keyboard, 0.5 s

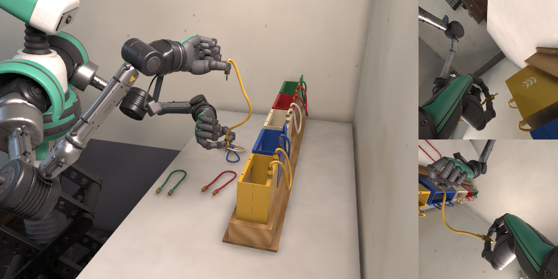R 48 217 851, 98 13 15, -16 10 98, 0, tips 17 35 106, 19 56 107, 6 45 63, -10 43 56, -22 42 51. L 49 423 900, 74 -1 -67, 67 1 74, 0, tips 20 -36 106, 21 -56 107, 7 -45 63, -10 -43 56, -22 -42 51. Base. Camera 641, 0 42 91, 100 1 0

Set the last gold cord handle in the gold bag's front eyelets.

R> d51 f50 s37 i4 e15 l3 x1 L> d47 r2 s11 k5 q14 l1 thumb 1 -1 1 index -1 -2 3
